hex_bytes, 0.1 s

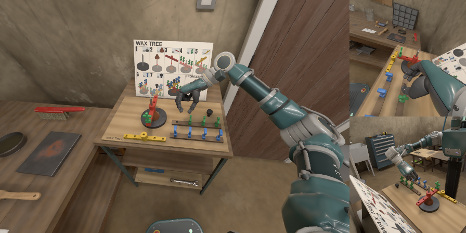R 45 393 386, -15 92 -35, -97 -6 25, 18, tips 15 30 125, 23 63 126, 6 64 125, -10 41 66, -22 39 59. Camera 1375, 0 75 66, 100 0 0

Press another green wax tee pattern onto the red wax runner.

7BF7A283684180A7A5D07800800800800800800800800800800800800800800800
